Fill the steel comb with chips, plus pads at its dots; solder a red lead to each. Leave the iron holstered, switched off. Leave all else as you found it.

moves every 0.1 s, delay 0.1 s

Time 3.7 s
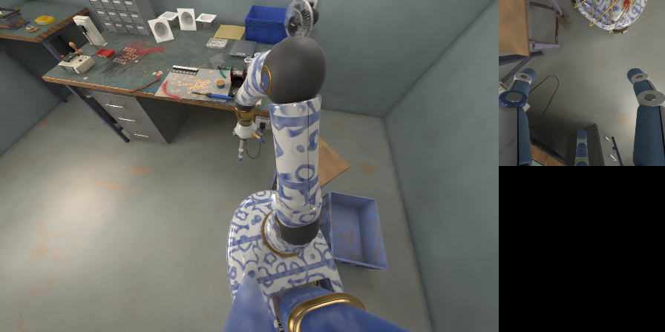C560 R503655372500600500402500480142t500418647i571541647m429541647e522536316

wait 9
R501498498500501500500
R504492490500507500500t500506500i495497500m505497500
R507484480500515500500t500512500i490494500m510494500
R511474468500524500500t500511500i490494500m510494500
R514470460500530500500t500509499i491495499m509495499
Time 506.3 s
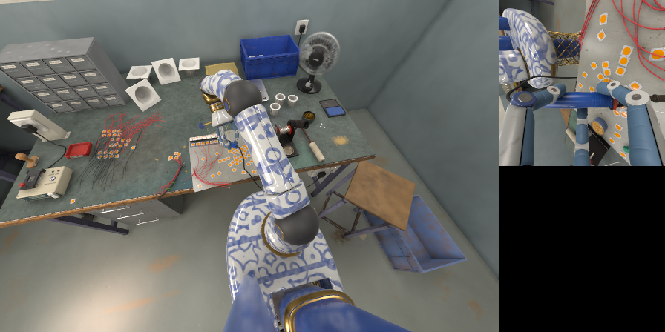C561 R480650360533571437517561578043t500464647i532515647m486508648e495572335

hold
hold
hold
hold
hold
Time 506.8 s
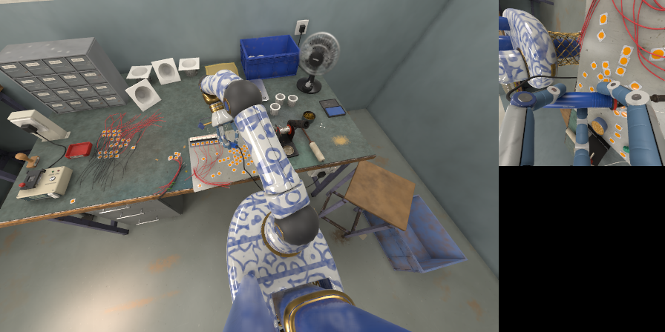C561 R480650360533571437517561578043t500464647i532515647m486508648e495572335

hold
hold
hold
hold
hold
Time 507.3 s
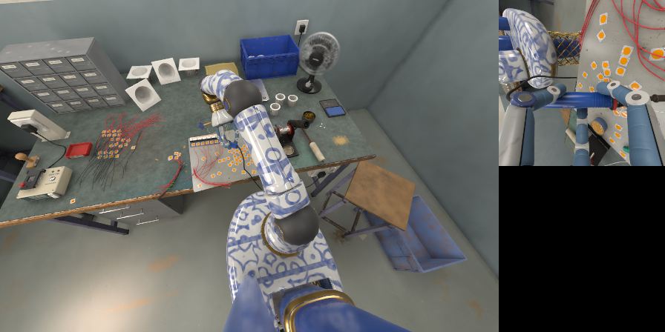C561 R480650360533571437517561578043t500464647i532515647m486508648e495572335

hold
hold
hold
hold
hold
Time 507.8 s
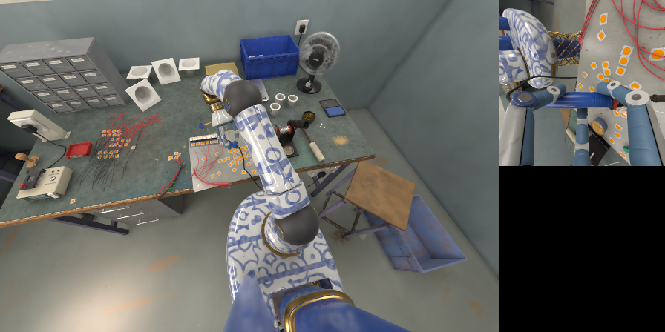C561 R480650360533571437517561578043t500464647i532515647m486508648e495572335

hold
hold
hold
R500498501
R500497501
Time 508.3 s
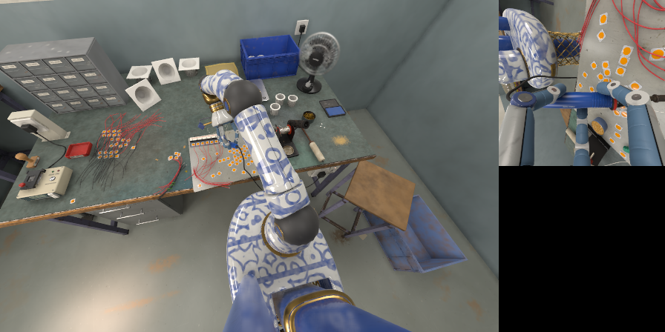C561 R480650360533571437517561578043t500464647i532515647m486508648e495572335

R501497501
R502496500
R506497500
R510498499
R508499499
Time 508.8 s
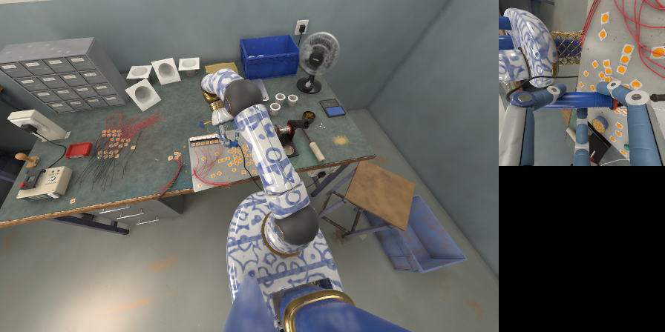C561 R481649361533571437517561578043t500464647i532515647m486508648e496572335

hold
hold
hold
hold
hold
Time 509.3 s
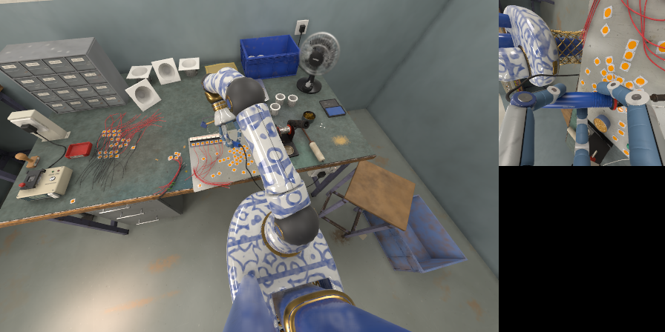C561 R483649361533571437517561578043t500464647i532515647m486508648e497570335

hold
hold
hold
R500498500
R497498500
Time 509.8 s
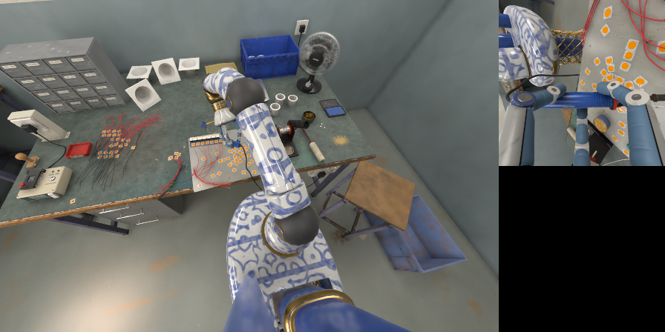C561 R483649361533571437517561578043t500464647i532515647m486508648e497571335

R482498498
R468500497
R474502497
R490504499
hold
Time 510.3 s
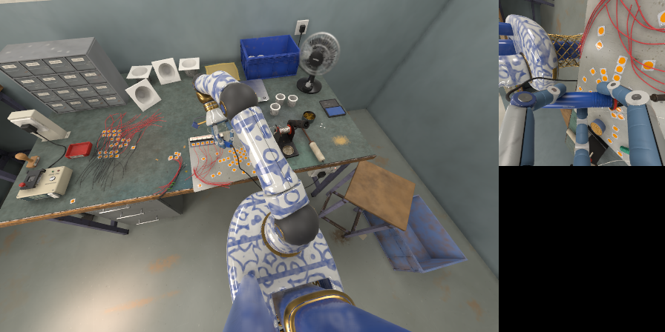C561 R474649360533571437517561578043t500464647i532515647m486508648e492574335

hold
hold
hold
hold
hold
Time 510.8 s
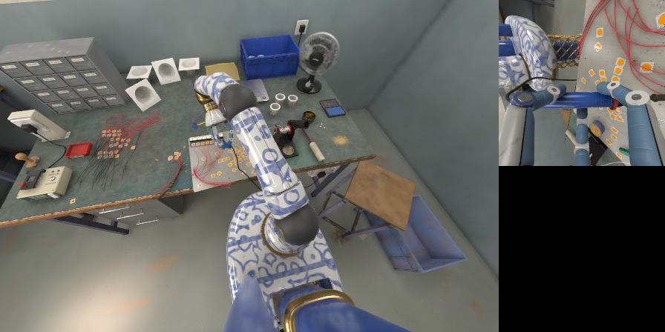C561 R473650360533571437517561578043t500464647i532515647m486508648e492575335

hold
R500500500
R500501500
R501502500
R501502499
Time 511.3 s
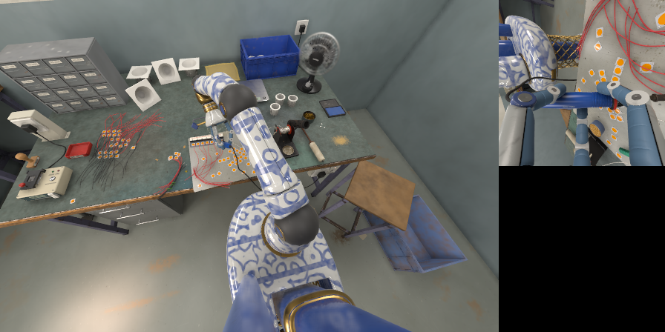C561 R473650360533571437517561578043t500464647i532515647m486508648e492575335

hold
hold
R500500500
hold
hold
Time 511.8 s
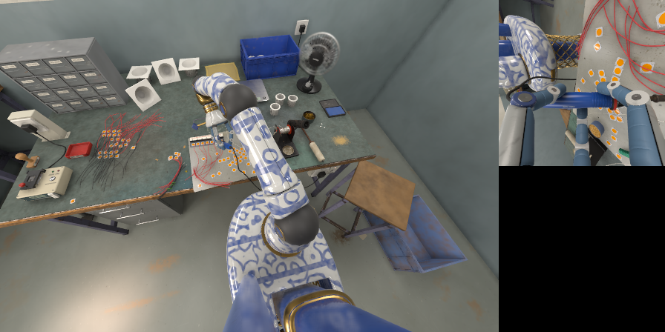C561 R473651360533571437517561578043t500464647i532515647m486508648e492575335

hold
hold
hold
hold
hold
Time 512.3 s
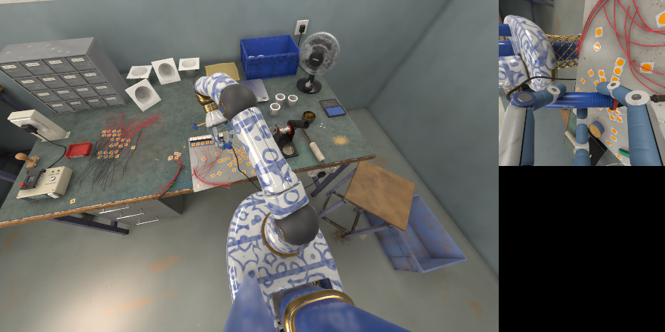C561 R473651360533571438517561578043t500464647i532515647m486508648e492575335

hold
hold
hold
hold
hold
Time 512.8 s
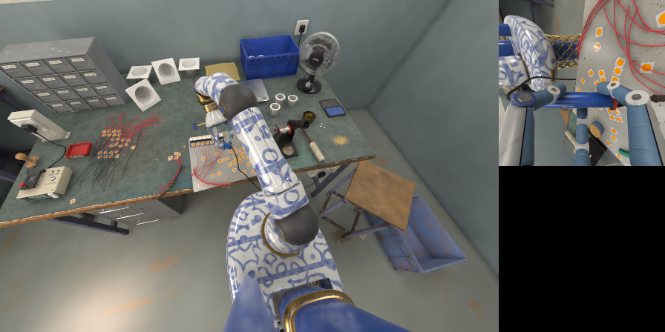C561 R473651360533571438517561578043t500464647i532515647m486508648e492575335

hold
hold
hold
hold
hold
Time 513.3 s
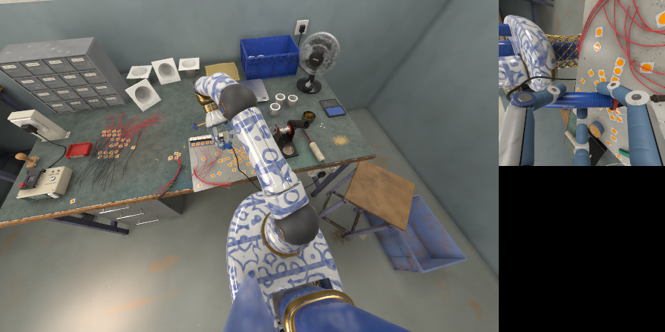C561 R473651360533571438517561578043t500464647i532515647m486508648e492575335

hold
hold
hold
hold
hold
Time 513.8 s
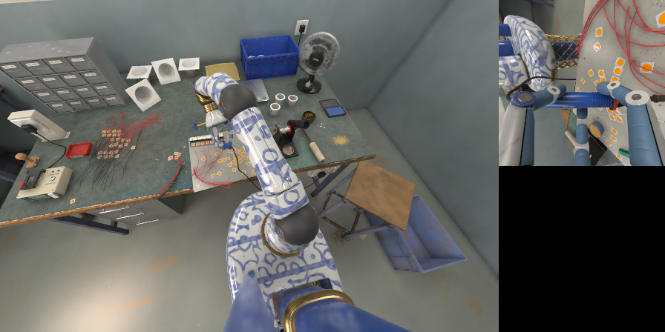C561 R473651360533571438517561578043t500464647i532515647m486508648e492575335

hold
hold
hold
hold
hold
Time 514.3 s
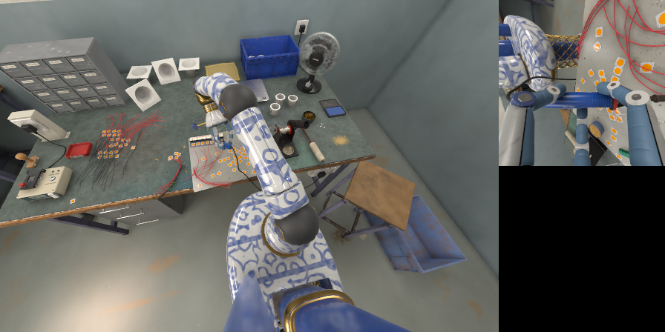C561 R473651360533571438517561578043t500464647i532515647m486508648e492575335

hold
hold
hold
hold
hold
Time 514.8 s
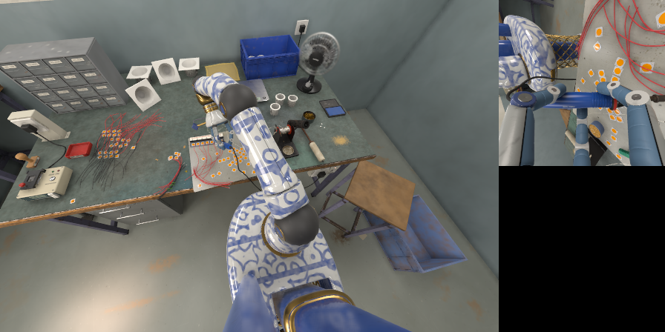C561 R473651360533571438517561578043t500464647i532515647m486508648e492575335

hold
hold
hold
hold
hold
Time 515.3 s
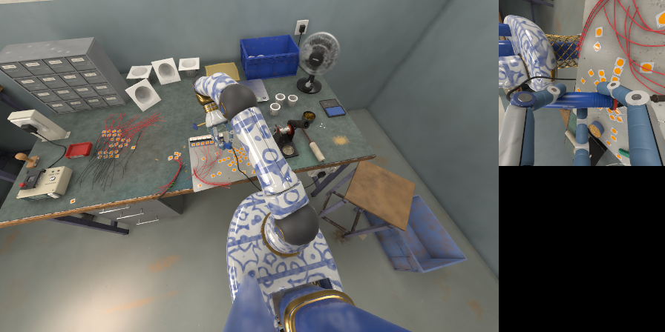C561 R473651360533571438517561578043t500464647i532515647m486508648e492575335

hold
R500498500
R500497501
R501496501
R502496500
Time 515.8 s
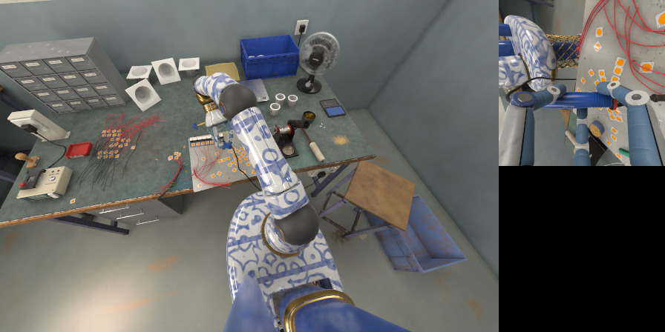C561 R473650360533571438517561578043t500464647i532515647m486508648e492575335

R505497498
R508498496
R507499496
hold
R500499500
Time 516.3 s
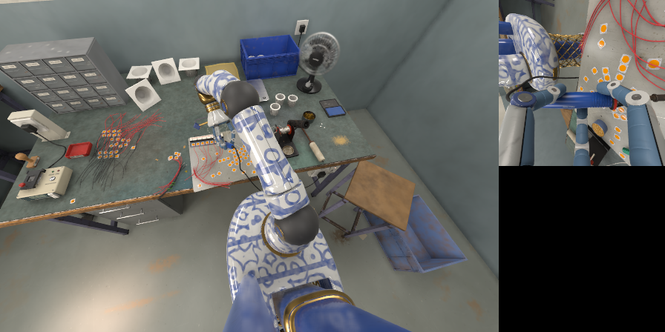C561 R476649359533571437517561577043t500464647i532515647m486508648e494572334

hold
hold
hold
hold
hold
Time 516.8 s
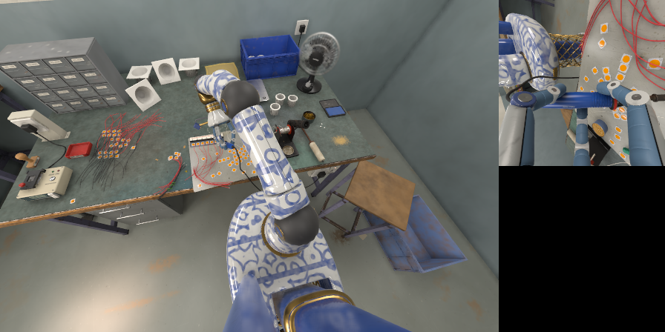C561 R476649359533571437517561578043t500464647i532515647m486508648e494572334

hold
R500498500
R497497500
R480496498
R461497496
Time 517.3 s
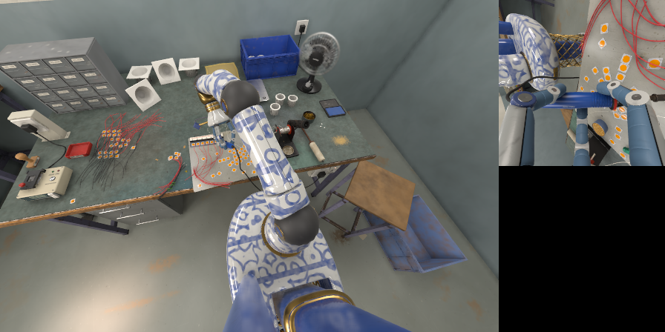C561 R476648359533571437517561578043t500464647i532515647m486508648e494572334

R451500494
R453503494
R470504496
hold
R500501500
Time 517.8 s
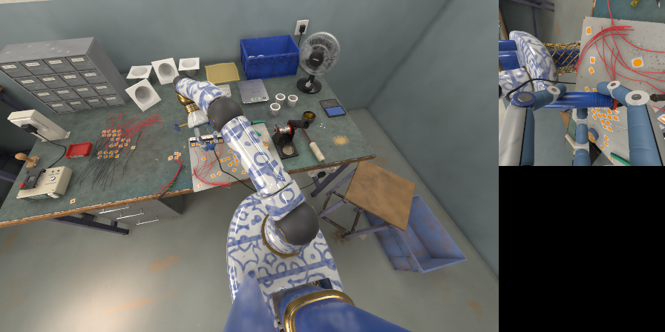C561 R455649357533571438516561578043t500464647i532515647m486508648e483584333

hold
hold
hold
hold
hold
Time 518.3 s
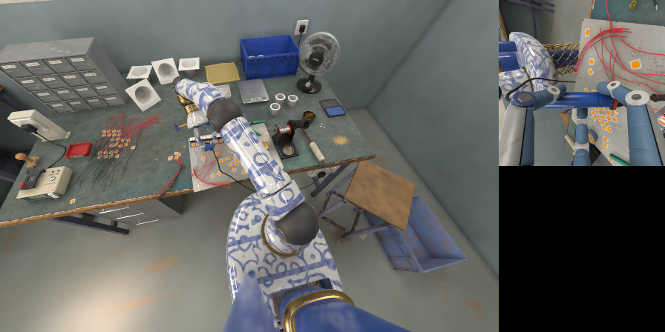C561 R455649357533571437517561578043t500464647i532515647m486508648e483585334

hold
hold
R499500499
R498500499
R498500499
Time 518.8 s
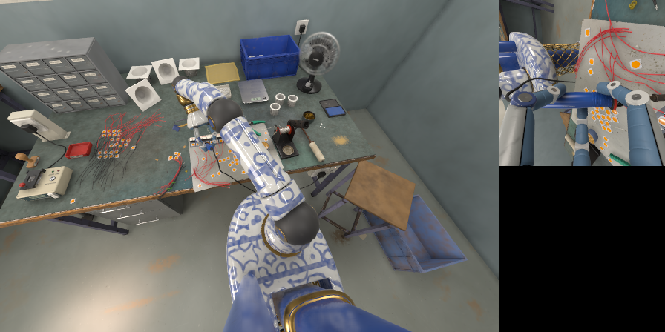C561 R455649357533571437517561578043t500464647i532515647m486508648e483585334

hold
hold
hold
hold
hold
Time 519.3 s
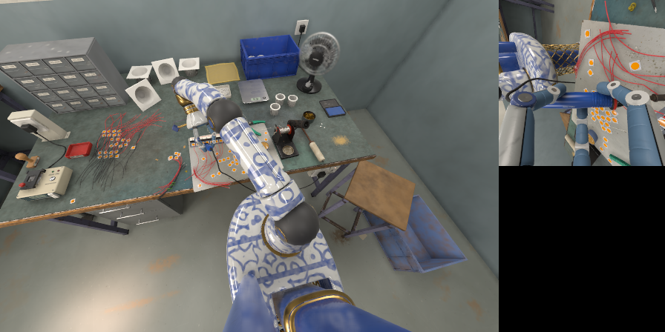C561 R454649356533571437517561578043t500464647i532515647m486508648e482585334

hold
R501501500
R501502500
R501502500
R501501499
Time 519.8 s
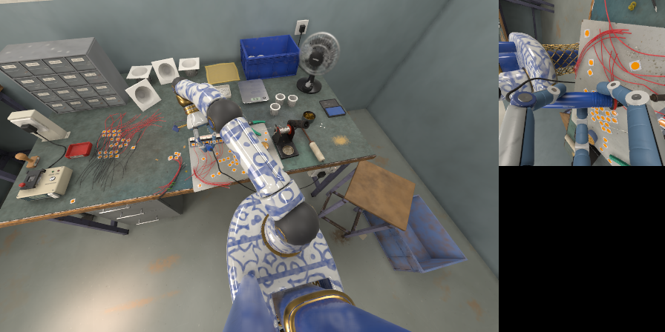C561 R455650356533571437517561578043t500464647i532515647m486508648e483585334

R501501499
hold
hold
hold
hold
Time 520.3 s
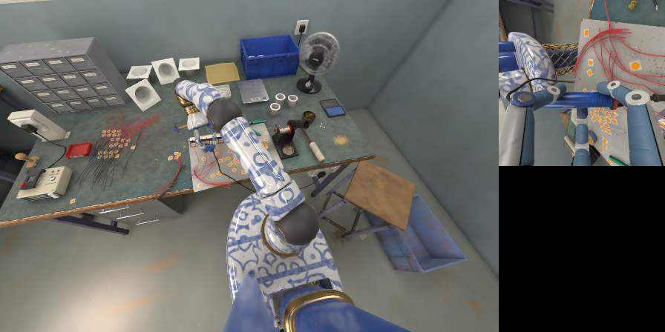C561 R455650356533571438516561578043t500464647i532515647m486508648e483585334

hold
hold
hold
hold
hold
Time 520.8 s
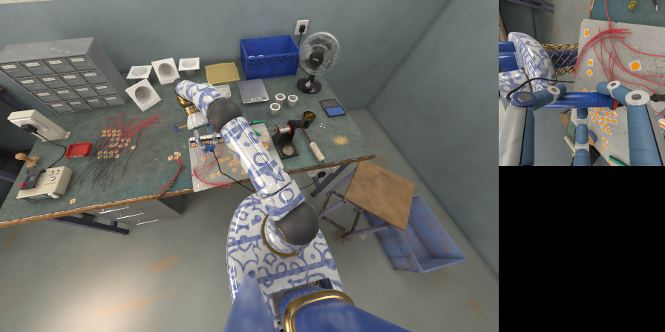C561 R455650356533571438516561578043t500464647i532515647m486508648e483585334

hold
hold
hold
hold
hold
